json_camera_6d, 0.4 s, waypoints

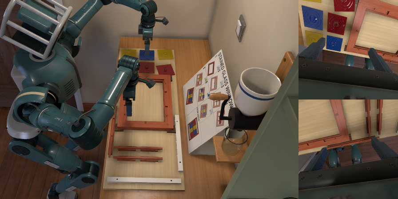R -80 12 1203, -4 67 74, 0 74 -67, 110. L -11 -270 1457, -4 67 74, 0 74 -67, 110. Base. Camera 1118, 4 -67 -74
{"right": {"position": [-0.080, 0.012, 1.203], "rotation": [0.999, 0.030, 0.027, -0.004, 0.743, -0.669], "gripper": 0.110}, "left": {"position": [-0.011, -0.270, 1.457], "rotation": [0.999, 0.031, 0.027, -0.005, 0.743, -0.669], "gripper": 0.110}, "base": [0.000, 0.000, 0.000]}

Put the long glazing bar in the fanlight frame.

{"right": {"position": [-0.080, 0.012, 1.203], "rotation": [0.999, 0.029, 0.026, -0.004, 0.744, -0.668], "gripper": 0.110}, "left": {"position": [-0.011, -0.270, 1.457], "rotation": [0.999, 0.030, 0.026, -0.005, 0.744, -0.668], "gripper": 0.110}, "base": [0.007, 0.004, -0.003]}
